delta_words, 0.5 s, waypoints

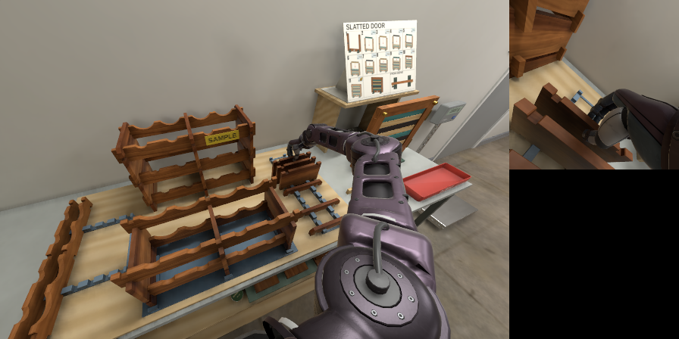R 168 506 639, -1 100 0, -37 0 93, 15, tips 12 26 104, 20 53 105, 5 53 105, -8 34 55, -18 32 50. Base. Head -42 42. Camera 1419, 0 67 74, 100 0 0

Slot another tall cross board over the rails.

R left 1 down 8 close 5t500504500i500496500m500496500r500500500l500500500 B500500500
